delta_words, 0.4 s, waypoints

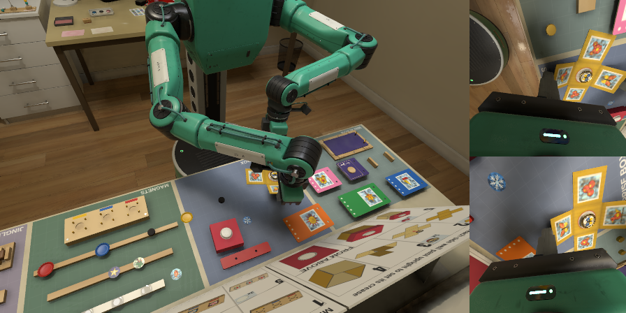R 162 595 395, -2 99 16, -4 -16 99, 0. L 156 595 584, 0 99 -16, 3 -16 -99, 0. Base. Camera 624, 4 74 67, 100 -5 0

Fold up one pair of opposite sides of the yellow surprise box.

R left 11 up 21 away 21 tipaway 18 tipleft 1 open 1 L left 10 up 21 near 21 tipnear 18 tipright 1 B500500500
